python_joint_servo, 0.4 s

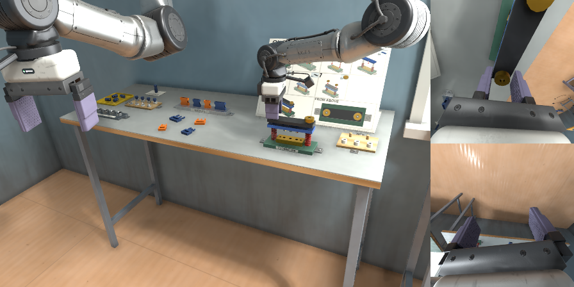R joints 29 -10 16 88 -18 -113 -17, 547 -257 1118, 0 0 -100, 0 -100 0, 94. L joints 34 17 -134 112 14 -77 -153, 29 79 910, 0 0 -100, 98 -22 0, 36. Torso joints 644. Base. Camera 968 80 1304, -87 -18 -47, -16 98 -8
right.servo_j([0.507, -0.183, 0.285, 1.532, -0.319, -1.968, -0.297])
right.gripper.move(0.094)
left.servo_j([0.585, 0.295, -2.339, 1.950, 0.237, -1.345, -2.666])
left.gripper.move(0.036)
torso.move(0.644)
base.move(0.000, 0.000, 0.000)

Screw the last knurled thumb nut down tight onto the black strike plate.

left.servo_j([0.435, 0.403, -2.142, 1.950, 0.166, -1.386, -2.267])
